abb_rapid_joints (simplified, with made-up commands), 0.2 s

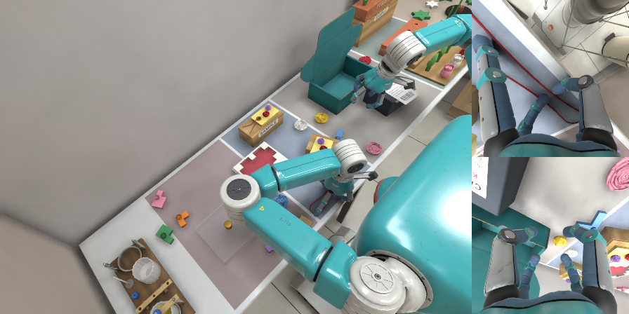R joints 75 75 -48 135 89 -93 3, 387 -251 125, 30 2 -95, 26 96 10, 56, tips 0 -35 123, 34 0 123, 0 34 123, -34 0 123. L joints 85 27 -75 128 -97 90 -60, 258 37 1, 0 0 -100, -100 -5 0, 11, tips 0 13 111, 94 0 110, 0 -12 111, -94 0 111. Torso joints 364. Base. Camera 110 453 822, 48 -30 -82, -67 -74 -12
T_ROB_R: MoveAbsJ [74.9,75.1,-48.2,135.0,89.2,-93.3,2.9], v10, fine, tool0;
T_ROB_R: g_MoveTo 55.7;
T_ROB_R: Set_thumb [0.0,-34.6,123.3];
T_ROB_R: Set_index [34.3,0.0,123.3];
T_ROB_R: Set_middle [0.0,34.4,123.5];
T_ROB_R: Set_ring [-34.3,0.0,123.0];
T_ROB_L: MoveAbsJ [84.8,26.8,-75.2,128.0,-96.6,90.4,-59.9], v10, fine, tool0;
T_ROB_L: g_MoveTo 11.4;
T_ROB_L: Set_thumb [0.0,12.6,110.9];
T_ROB_L: Set_index [94.4,0.0,110.2];
T_ROB_L: Set_middle [0.0,-12.2,110.9];
T_ROB_L: Set_ring [-93.9,0.0,110.6];
Set_torso [364.0];
Set_base [0.0,0.0,0.0];

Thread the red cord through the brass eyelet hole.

T_ROB_R: g_MoveTo 55.8;
T_ROB_R: Set_thumb [0.0,-34.7,123.3];
T_ROB_R: Set_index [34.5,0.0,123.3];
T_ROB_R: Set_middle [0.0,34.5,123.4];
T_ROB_R: Set_ring [-35.0,0.0,122.9];
T_ROB_L: MoveAbsJ [84.6,26.8,-75.5,127.9,-96.9,90.3,-59.9], v10, fine, tool0;
T_ROB_L: g_MoveTo 11.5;
T_ROB_L: Set_thumb [0.0,12.5,111.0];
T_ROB_L: Set_index [96.6,0.0,108.1];
T_ROB_L: Set_middle [0.0,-12.5,111.1];
T_ROB_L: Set_ring [-98.8,0.0,105.8];
